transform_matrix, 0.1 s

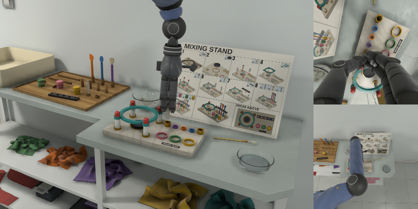R 817 -447 95, -8 -6 -100, -77 -63 9, 0, tips 0 -7 176, 15 8 178, -15 6 178. Base. Camera 133 -1138 518, 62 68 -40, 75 -66 3
matrix: 0.636 -0.768 -0.075 0.817 -0.771 -0.634 -0.055 -0.447 -0.005 0.093 -0.996 0.095; gripper: 0.000; thumb: 0.000 -0.007 0.176; index: 0.015 0.008 0.178; middle: -0.015 0.006 0.178
base: 0.000 0.000 0.000

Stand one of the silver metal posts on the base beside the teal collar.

matrix: 0.636 -0.761 -0.128 0.819 -0.772 -0.628 -0.102 -0.445 -0.003 0.163 -0.987 0.094; thumb: 0.000 -0.004 0.175; index: 0.015 0.006 0.177; middle: -0.015 0.003 0.177
